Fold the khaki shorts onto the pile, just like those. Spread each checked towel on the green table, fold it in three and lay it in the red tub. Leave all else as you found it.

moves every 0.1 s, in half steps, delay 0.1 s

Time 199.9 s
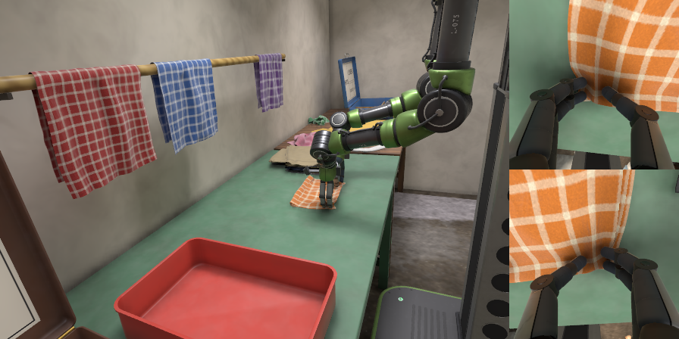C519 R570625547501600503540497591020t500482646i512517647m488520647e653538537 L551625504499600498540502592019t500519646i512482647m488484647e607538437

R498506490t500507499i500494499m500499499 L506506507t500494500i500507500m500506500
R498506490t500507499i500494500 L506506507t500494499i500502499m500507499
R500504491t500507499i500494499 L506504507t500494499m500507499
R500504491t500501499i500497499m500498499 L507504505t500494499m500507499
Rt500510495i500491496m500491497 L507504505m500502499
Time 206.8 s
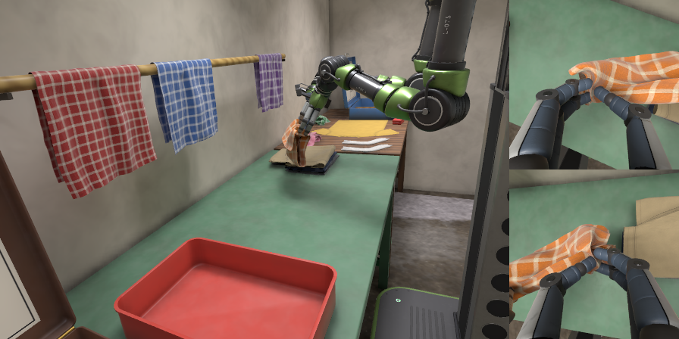C519 R535564565454589505532511594000t500496642i512508645m488509643e640537539 L533564523453588500515508599001t500509644i512490645m488492646e603538437

B515519550
B517522557
B518525564
B519527570
B520529575
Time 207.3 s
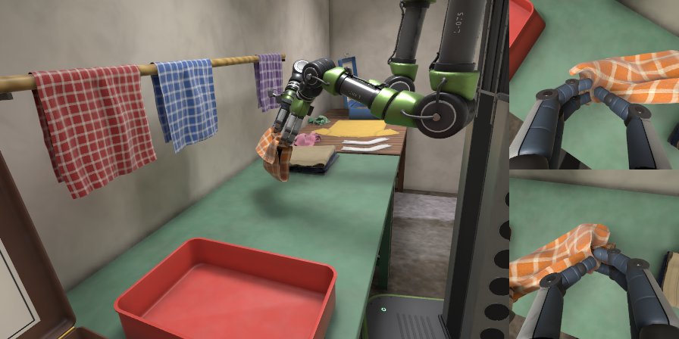C519 R505564531454589496511511599000t500496642i512508645m488509643e614537529 L512564489454588490493508599001t500509644i512490645m488492646e600538420

B521531579
L502498496 B522532582
B523532583
B522532583
B522532582
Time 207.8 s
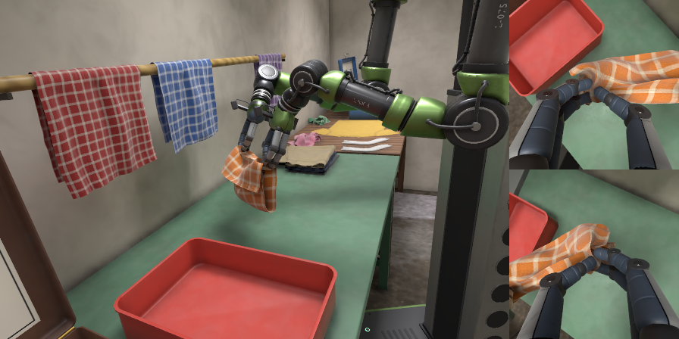C519 R479564474458589482481511598000t500496642i512508645m488509643e583537505 L497564436459588477464508593001t500508643i512490645m488492646e602538397

B521531579
B521529576
B519527571
B518525565
B516522558
